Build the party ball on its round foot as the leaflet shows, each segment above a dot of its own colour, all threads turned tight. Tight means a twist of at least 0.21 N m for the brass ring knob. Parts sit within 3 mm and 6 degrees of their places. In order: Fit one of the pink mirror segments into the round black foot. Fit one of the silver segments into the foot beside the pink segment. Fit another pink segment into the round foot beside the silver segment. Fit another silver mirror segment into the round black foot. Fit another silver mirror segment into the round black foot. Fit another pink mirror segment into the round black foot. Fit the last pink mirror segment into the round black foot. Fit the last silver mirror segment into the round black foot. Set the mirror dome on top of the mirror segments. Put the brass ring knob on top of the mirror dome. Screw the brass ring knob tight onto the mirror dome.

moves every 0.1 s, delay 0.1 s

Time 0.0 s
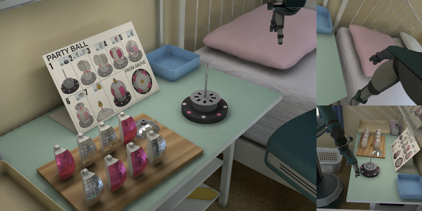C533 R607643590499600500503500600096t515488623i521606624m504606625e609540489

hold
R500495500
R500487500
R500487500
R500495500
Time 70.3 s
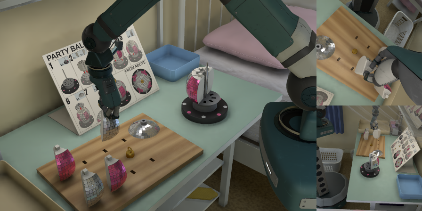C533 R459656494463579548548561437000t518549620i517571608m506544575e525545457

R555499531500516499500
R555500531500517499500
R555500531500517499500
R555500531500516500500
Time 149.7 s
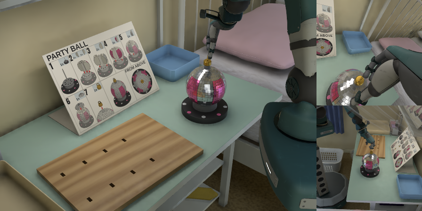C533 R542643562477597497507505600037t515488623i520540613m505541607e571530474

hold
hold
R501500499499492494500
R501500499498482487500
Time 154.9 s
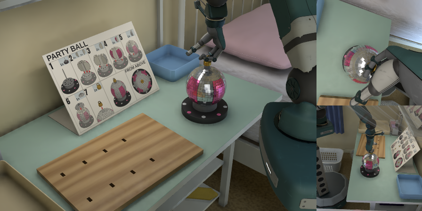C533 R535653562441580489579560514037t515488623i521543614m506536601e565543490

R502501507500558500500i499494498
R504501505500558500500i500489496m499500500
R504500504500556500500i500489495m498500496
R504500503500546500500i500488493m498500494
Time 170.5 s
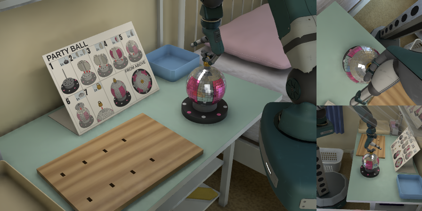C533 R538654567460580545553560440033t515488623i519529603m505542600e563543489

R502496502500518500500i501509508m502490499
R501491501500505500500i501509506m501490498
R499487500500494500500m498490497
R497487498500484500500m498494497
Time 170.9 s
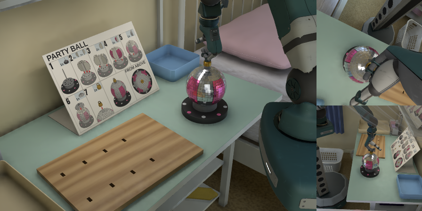C533 R539651568471580553538560430032t515487623i519536611m507533601e563543489

R496492497500468500500m498502499
R496497496500453500500m500506500
R497500495500446500500m500506502
R497500494500445500500
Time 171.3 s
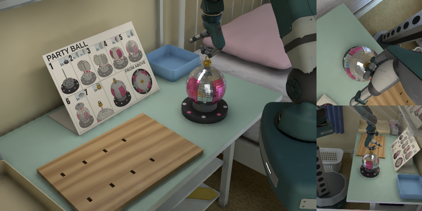C533 R536648565448580531568560459032t515488623i519537611m505533599e564541487

R498500494500444500500
R500500494500444500500
R502500494500444500500
R502500494500445500500
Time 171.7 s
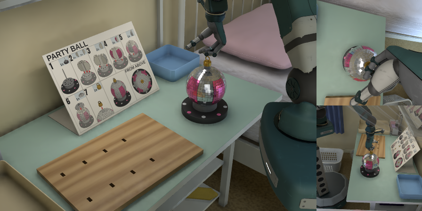C533 R536648561442580483577560522033t515488623i519537611m505535600e565541488

R503500494500445500500
R505500495500445500500
R506500497500444500500
R506500498500444500500
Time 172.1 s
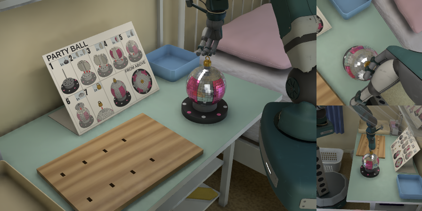C533 R538648557472580446537560571033t515488623i519537611m505535600e566543490

R506500499500445500500
R506500500500445500500
R506500502500445500500
R506500503500445500500
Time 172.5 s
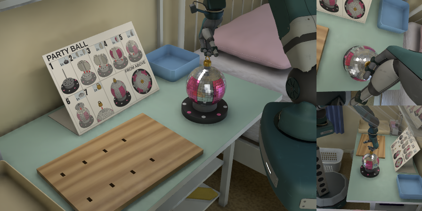C533 R543648557520580443473560575033t515488623i519537611m505535600e565545492

R505500504500444500500
R504500504500444500500
R503499505500445500500
R502499506500445500500
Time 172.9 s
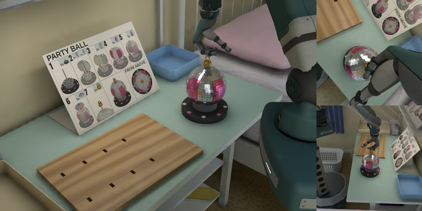C533 R546649560555580476427560532033t515488623i519537611m505535600e563546493

R500500507500444500500
R499500506500444500500
R498500506500445500500
R497500505500445500500
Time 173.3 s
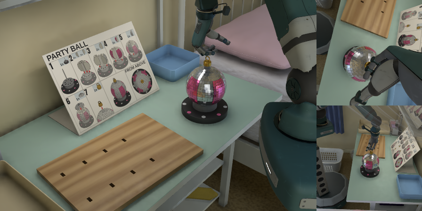C533 R546648565555580524427560468033t515488623i519537611m505535600e562545492

R496500504500445500500
R495500504500444500500
R494500503500444500500
R494500501500447500500
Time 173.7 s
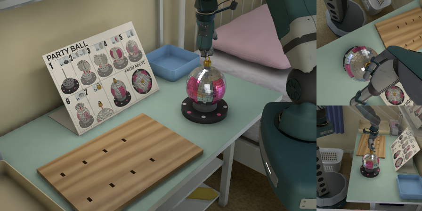C533 R543648568520580557473561425033t515488623i519537611m505535600e562544490

R495501500500461500500
R497502500500477500500
R499504501500489500500
R500506500
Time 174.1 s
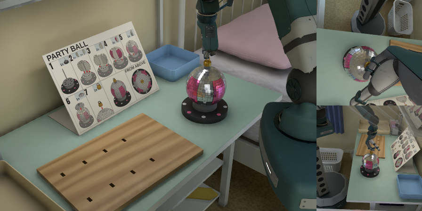C533 R540649568490580560513560421033t515488623i519537611m505535600e562542488

R500507500
R500508500
R500508500
R501508500m501502501
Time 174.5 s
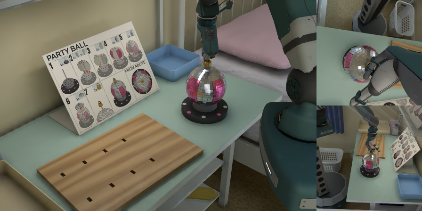C533 R540652568490580560514560422033t515488623i519537611m505534599e562543489

R500508500i501503502m501504503
R500507501i501506504m500507506
Ri502509505m499509508
Ri501508505m499510510
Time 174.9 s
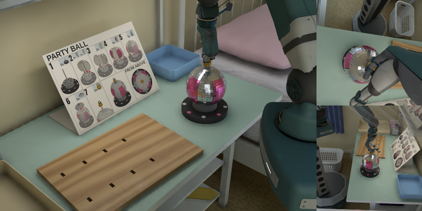C533 R540653568490580559514560421035t515488623i520539612m506537601e562544490

Ri499506503m499505505
Ri499501501m500499501
Ri500495497m501494495
R500501500i500490494m501491491
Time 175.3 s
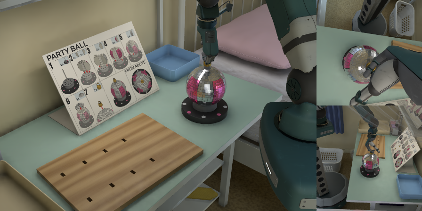C533 R540654568490580559514560421038t515488623i520543615m505539605e562544490

Ri499488492m504490488
Ri499489491m505492488
R500498501500507500500i498493494m504495492
R503499500500517500500i498500499m500502501
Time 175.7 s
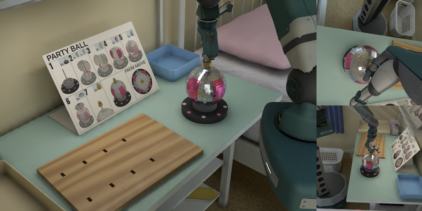C533 R540654568490580560513560421027t515488623i519531606m509529592e562544490

R505500499500531500500i501509506m496509511
R506500498500545500500i503514509m496511514
R507502497499553500500i503514509m497512514
R507503495499556500500i501515509m499513514
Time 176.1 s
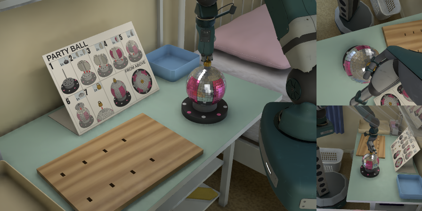C533 R543653568521580557472561425034t515487623i520540612m506534599e561545491

R506502494500556500500i500502502m500512511
R504502493500556500500i499494497m500505504
R503503492500556500500i499486492m500497496
R502502491500556500500i500486490m501492489
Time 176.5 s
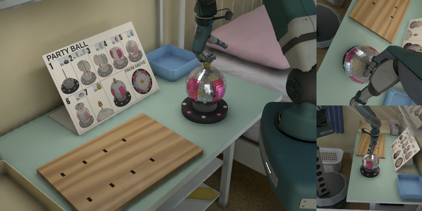C533 R546653564556580523426560470039t515488623i521542614m505542608e561547493

R500502492500556500500i500493495m503489486
R499501492500556500500i500499499m504490485
R498499493500556500500i500506504m504491486
R496499494500556500500i501512508m501492490
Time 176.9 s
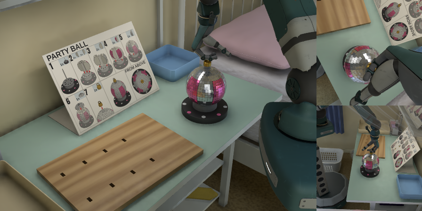C533 R546654560555580476427560533030t515488623i520532608m508534596e562548494

R495501495500556500500i502515509m497498501
R495501498500557500500i503515508m496507513
R494501499500557500500i503509505m497510515
R493502499500556500500i500501500m498511515
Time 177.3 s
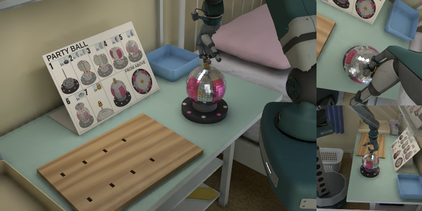C533 R542653557519580443475560576035t515488623i522546617m506529593e564547494

R493504501499555500500i498490494m500513514
R493504503499555500500i498485490m501513514
R494504503499549500500i499485490m500513511
R496501502500539500500i501487490m500507502
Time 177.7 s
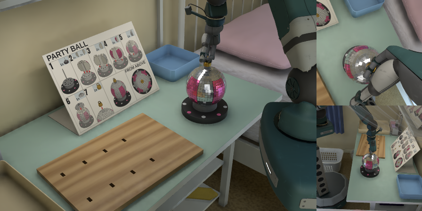C533 R538654558472580447538560570035t515488623i520537611m505539607e565546493

R497501501500516500500i500492494m501503496
R500502499500488500500i499499501m501498493
R501502499500477500500i499510510m502493489
R501501499500485500500i500511509m504490488
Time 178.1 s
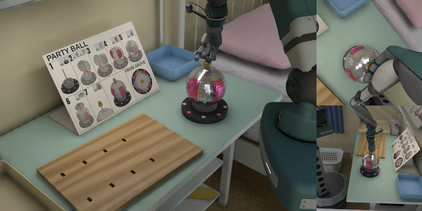C533 R537654558466580451545560566032t515488623i520529606m506540602e565545492

Ri501513508m503490492
Ri499512506m501490496
Ri501512505m497494501
R500503501i503509502m496502508
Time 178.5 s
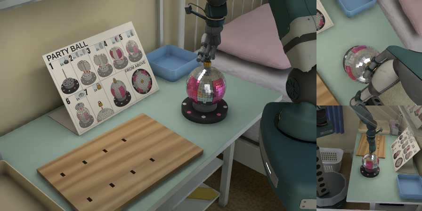C533 R537654558470580448539560570032t515488623i520541614m508529593e565545492

R501506501i502503500m497511514
R501508501500502500500i500499500m499512512
R499509502499505500500i499496501m500511507
R498509502499510500500i499495500m501510501
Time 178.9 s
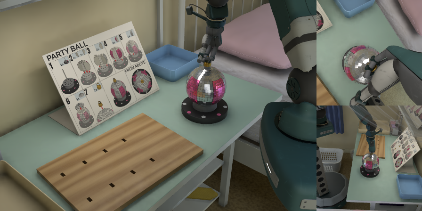C533 R538655558469580449541560569034t515488623i520539611m504533603e565545493

R498509501499516500500i500494500m501510501
R497508501498520500500i500496500m502510501
R498508500498521500500i501499500m500511505
R499508500498520500500i501502499m499511511
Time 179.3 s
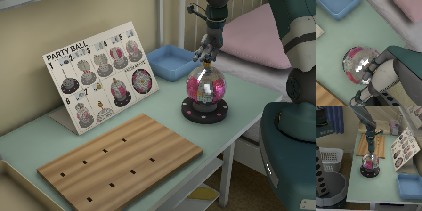C533 R537655559457580458556560558032t515488623i520535613m507534594e565545492

R499508500498518500500i500507501m498512514
R499508500498513500500i500509502
R500509499i500509501m499512513
Ri501509501m499512512
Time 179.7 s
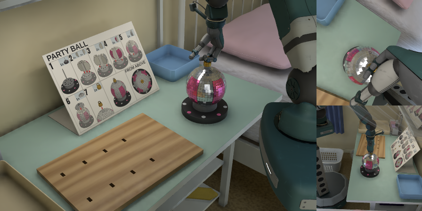C533 R536655560449580468567560544035t515488623i520539612m506536598e565545492

Ri501506502m499512512
Ri501503505m500512512
Ri499497502m500511511
R499510501499503500500i498493499m500510509
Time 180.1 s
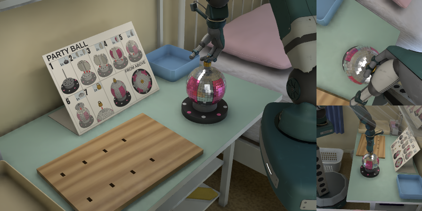C533 R536655560449580468567560543036t515487623i520541612m505536603e565544492

R499510501499510500500i499491498m500510507
R499509500499514500500i500497500m499510505
R499509500499515500500i501502501m499511503
R499509499499512500500i501507501m498511502
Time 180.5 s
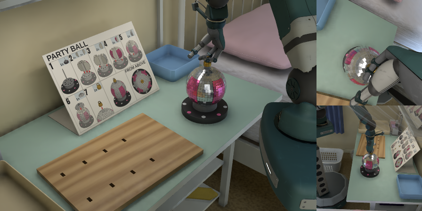C533 R536655561445580476573560533032t515488623i519534611m508535600e565544492

Ri501509502
Ri500509501m497511508
Ri500509502m498510512
Ri500507504m500507510
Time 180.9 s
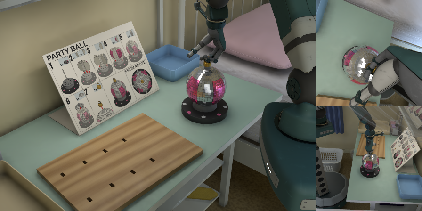C533 R536655561443580480575560527036t515488623i520540610m503537597e565544491

Ri500503505m502505509
Ri500496501m501503508
Ri499492499m501502507
R498509498499503500500i498492498m500503507
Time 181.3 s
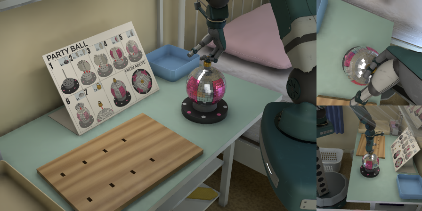C533 R536655562443580481575560527034t515487623i520539612m506535601e565544491

R497508498499508500500
R496507498499513500500i499498499m498508506
R496507499500516500500i501502500m498511505
R496508500500518500500i502507501m498510502
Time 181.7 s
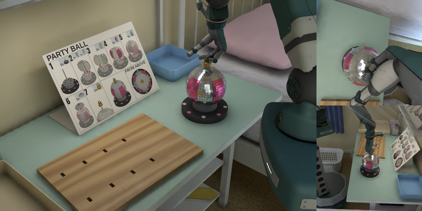C533 R537655562441580488578560516031t515488623i519534611m507533601e565544491

R496508500500519500500i501509502m498510502
R496508501500517500500i501509501m499511504
R497508502500515500500i501508502m501510509
R497509502500510500500i500507503m502508511
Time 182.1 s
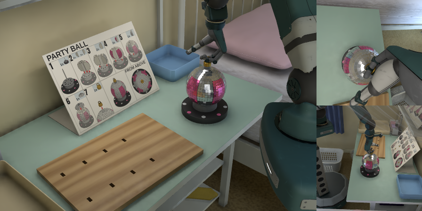C533 R536655563440580503580560496036t515488623i520540610m502538596e565544491

Ri499504505m503504508
Ri500499503m502502507
R497510500500500500500i500494500m502500506
Ri500493499m502501506
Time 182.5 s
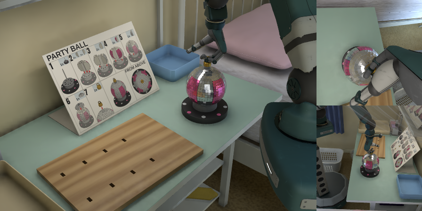C533 R537655563440580507579560491034t515487623i520539612m504535599e565544491

R496509500500503500500i500494499m502502507
R496507500500508500500i500497499m501506507
R495507501501513500500i499500499m499510508
R495506501501517500500i500504499m499511506
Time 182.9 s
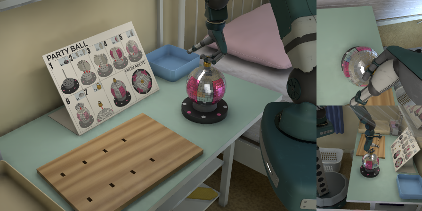C533 R537655564441580511578560485030t515488623i520534612m507532600e565544491

R496507502500519500500i501509502m498511504
R497508502500519500500i502509501m498511503
R498508502500518500500i502509502m498510505
R499509502500515500500i501507503m500508508
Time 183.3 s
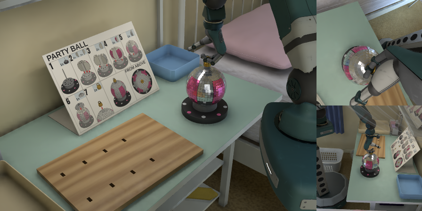C533 R537655565446580526572560466036t515488623i520540611m505538598e564543490

R499510502501510500500i500504504m500504508
R499510501501505500500i500498502m500499505
Ri500493500m498495502
R499510502i499491498m499493500
